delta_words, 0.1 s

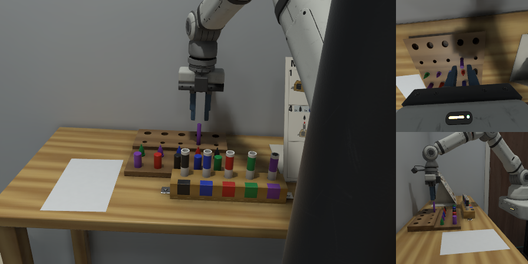R 19 356 851, 0 100 -1, 100 0 -2, 23. Base. Camera 463, 2 43 90, 100 -4 0

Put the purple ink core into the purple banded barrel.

R down 3 tipaway 0
